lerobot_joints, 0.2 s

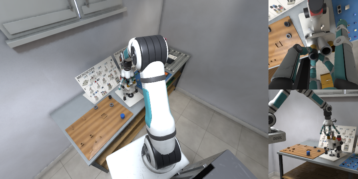R joints 12 31 97 0 49 132, 615 -121 239, 4 -1 -100, -81 -59 -3, 24, tips 0 -19 146, 98 -32 141, 12 17 146, -12 17 146, -90 -29 145. Torso joints 721. Base. Camera 11 149 904, 58 -31 -75, -48 -88 0
{"j1.pos": 12.3, "j2.pos": 30.8, "j3.pos": 97.5, "j4.pos": -0.3, "j5.pos": 49.0, "j6.pos": 131.6, "grip.pos": 15, "thumb_x.pos": 0.0, "thumb_y.pos": -18.7, "thumb_z.pos": 145.9, "index_x.pos": 98.0, "index_y.pos": -31.6, "index_z.pos": 141.4, "middle_x.pos": 11.8, "middle_y.pos": 17.1, "middle_z.pos": 145.7, "ring_x.pos": -12.2, "ring_y.pos": 16.8, "ring_z.pos": 146.0, "little_x.pos": -89.6, "little_y.pos": -28.7, "little_z.pos": 144.9, "t1.pos": 720.8, "forward.pos": 0.0, "left.pos": 0.0, "turn_left.pos": 0.0}

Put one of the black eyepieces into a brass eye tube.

{"j1.pos": 12.2, "j2.pos": 31.1, "j3.pos": 97.2, "j4.pos": -0.2, "j5.pos": 48.9, "j6.pos": 131.6, "grip.pos": 6, "thumb_x.pos": 1.0, "thumb_y.pos": 1.1, "thumb_z.pos": 134.0, "index_x.pos": 99.1, "index_y.pos": -31.9, "index_z.pos": 140.5, "middle_x.pos": 1.7, "middle_y.pos": 1.8, "middle_z.pos": 136.4, "ring_x.pos": -1.5, "ring_y.pos": 1.5, "ring_z.pos": 136.0, "little_x.pos": -89.5, "little_y.pos": -28.6, "little_z.pos": 145.0, "t1.pos": 720.6, "forward.pos": 0.2, "left.pos": -0.1, "turn_left.pos": 0.0}
